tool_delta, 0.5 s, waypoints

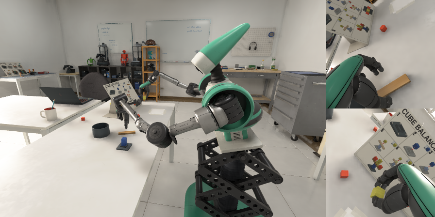R -159 344 1337, 0 100 0, -100 0 -7, 20, tips 15 28 124, 23 62 126, 6 63 125, -10 43 56, -22 42 51. L -233 429 955, 1 100 0, 18 0 -98, 60, tips 15 -9 124, 24 -84 126, 6 -84 125, -10 -40 66, -22 -40 59. Base. Camera 497, 0 32 95, 100 0 0

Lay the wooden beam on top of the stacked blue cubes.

R500500500500500500485t501512497i499494498m500495498r500500500l501500500 L497498549500499499488t500493500i500507500m500506500l500500500 B500500500
